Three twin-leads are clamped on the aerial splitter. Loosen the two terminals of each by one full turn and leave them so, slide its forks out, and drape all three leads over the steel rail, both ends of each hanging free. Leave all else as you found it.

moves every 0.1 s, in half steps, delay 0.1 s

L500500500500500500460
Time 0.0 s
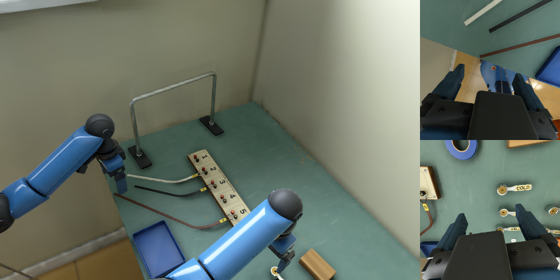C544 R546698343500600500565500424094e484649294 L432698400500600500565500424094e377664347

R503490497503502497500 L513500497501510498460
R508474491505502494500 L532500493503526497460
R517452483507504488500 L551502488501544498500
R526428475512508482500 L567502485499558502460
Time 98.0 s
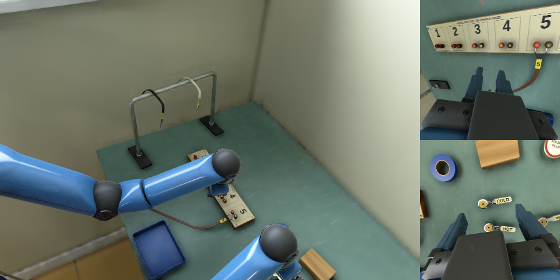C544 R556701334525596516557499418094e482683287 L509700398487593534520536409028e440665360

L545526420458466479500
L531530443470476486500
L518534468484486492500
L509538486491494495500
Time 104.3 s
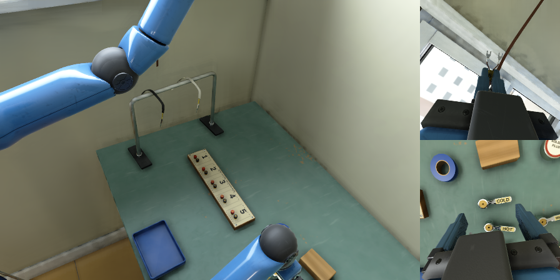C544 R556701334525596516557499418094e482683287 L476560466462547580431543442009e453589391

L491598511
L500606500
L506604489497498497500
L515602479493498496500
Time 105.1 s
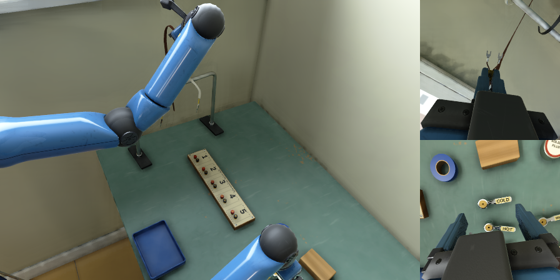C544 R556701334525596516557499418094e482683287 L480604461464553577432541439009e451627389

L527596460491500495500
L527596460491500495500
L526594462493502496500
L525596466493500496500
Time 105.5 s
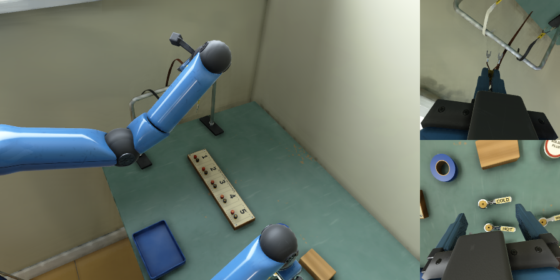C544 R556701334525596516557499418094e482683287 L485623453465558573433539437009e450639382

L520598472494498498500
L512594482
L506590489500500500500
L500586497504500501500
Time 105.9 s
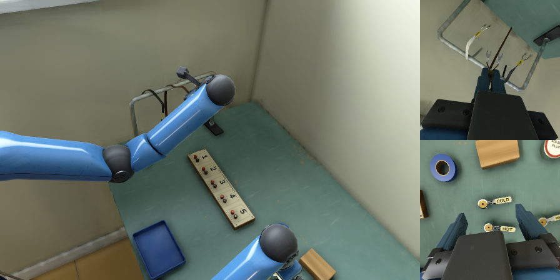C544 R556701334525596516557499418094e482683287 L490647447466562571434538435009e447649377

L496584505507500504500
L491582511507500504500
L487578515509500505500
L484570523509500505500
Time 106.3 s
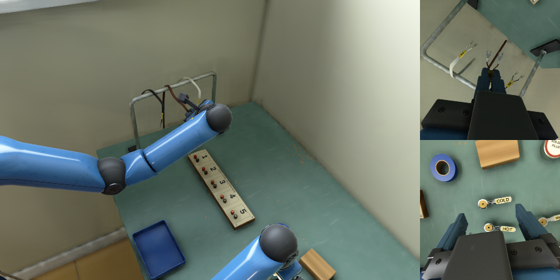C544 R556701334525596516557499418094e482683287 L489666448464557574433540437009e442658374

L481560526509502502500
L477554528509502502500
L477550531509500505500
L475548534511500506500
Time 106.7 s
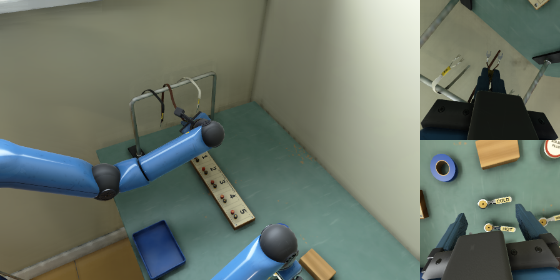C544 R556701334525596516557499418094e482683287 L484680454463550578432542440009e436664374

L474546535509500505500
L477540531507500504500
L483530524507500504500
L490518512
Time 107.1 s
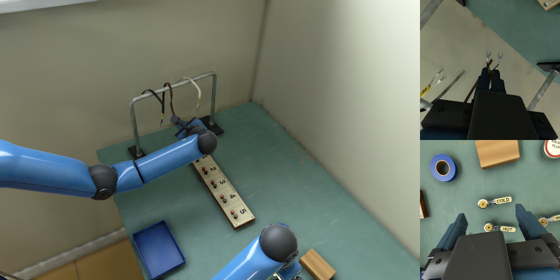C544 R556701334525596516557499418094e482683287 L479690462461544581430543443009e432667376

hold
hold
hold
hold
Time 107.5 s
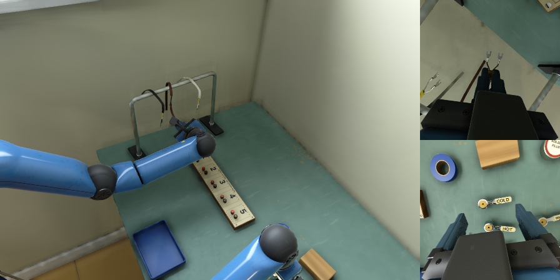C544 R556701334525596516557499418094e482683287 L479691463461542582430544444009e432667376

hold
hold
hold
hold
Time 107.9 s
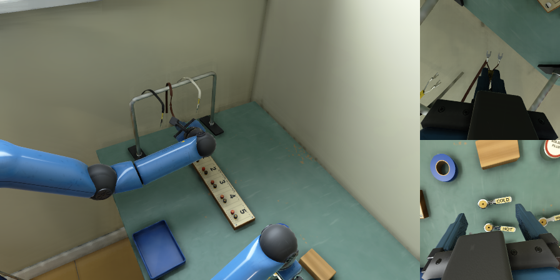C544 R556701334525596516557499418094e482683287 L479691463461542582430543443009e432667376

hold
hold
hold
hold
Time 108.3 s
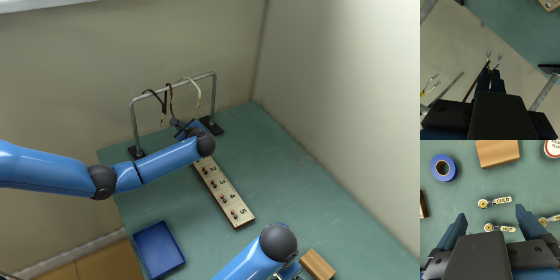C544 R556701334525596516557499418094e482683287 L479691463461542582430543443009e432667376

L500498500500502500537
hold
hold
hold
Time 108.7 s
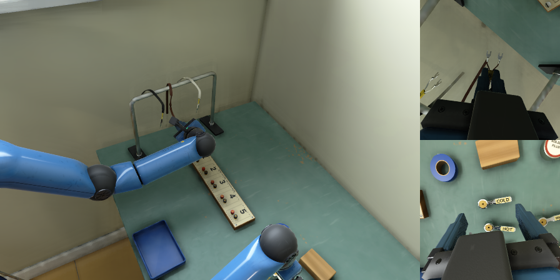C544 R556701334525596516557499418094e482683287 L479691463461542582429543444009e431668376

hold
hold
hold
hold
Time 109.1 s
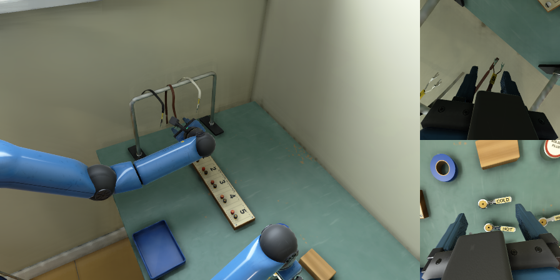C544 R556701334525596516557499418094e482683287 L479691463461542582429543444046e431668376

L505498491
L516498474
L528494453
L537492430500502500500
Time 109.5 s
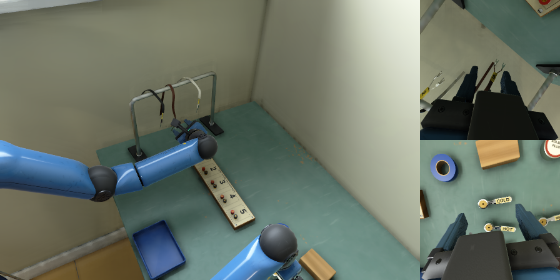C544 R556701334525596516557499418094e482683287 L481691459461542582429543444046e432667375

L530486413501510498540
L505482406500520500540
L482480402500526500540
L469478405500528500540
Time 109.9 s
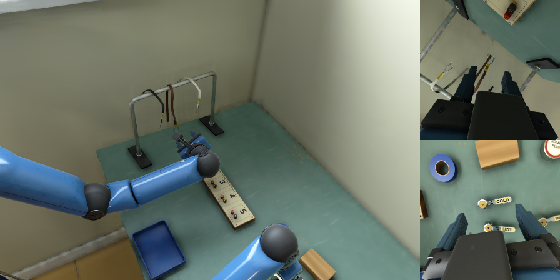C544 R556701334525596516557499418094e482683287 L486688442468543585425544450050e430673365

L468480419502526501530
L476484441502518501500
L485490465500510500500
L495496488500504500500
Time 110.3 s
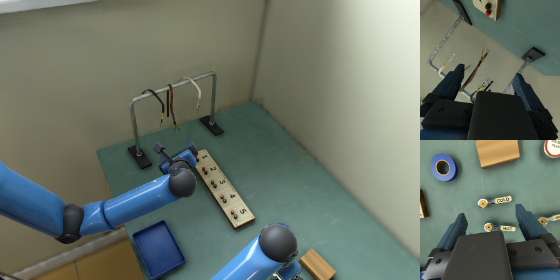C544 R556701334525596516557499418094e482683287 L479684423486542589417544466094e415685354

L498500499
hold
hold
hold
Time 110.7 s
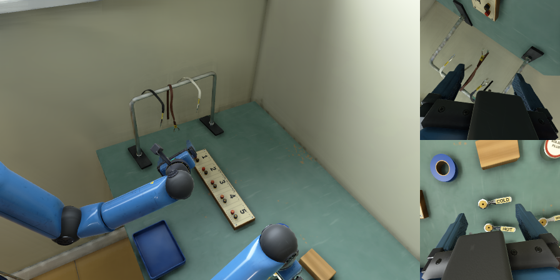C544 R556701334525596516557499418094e482683287 L479683423487542590417544467094e413685353

hold
L500500500
hold
hold
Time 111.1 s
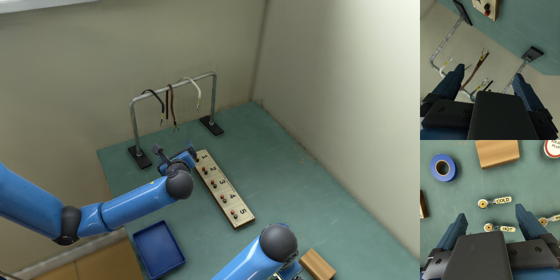C544 R556701334525596516557499418094e482683287 L479683422487542590417544467094e413685353

hold
hold
hold
hold
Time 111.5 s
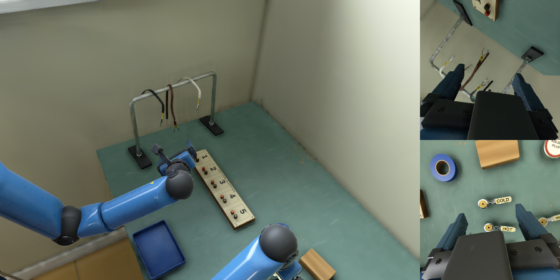C544 R556701334525596516557499418094e482683287 L479683422487542590417544467094e413685353

hold
hold
hold
hold
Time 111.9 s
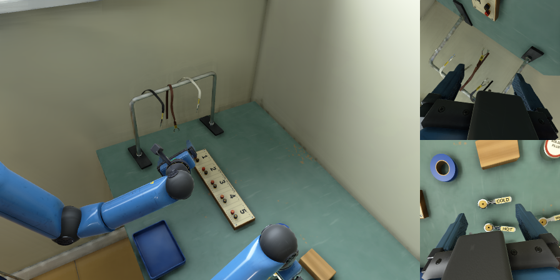C544 R556701334525596516557499418094e482683287 L479683422487542590417544467094e413685353

hold
hold
hold
hold
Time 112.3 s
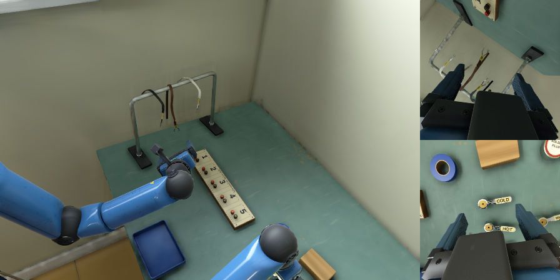C544 R556701334525596516557499418094e482683287 L479683422487542590417544467094e413685353

done
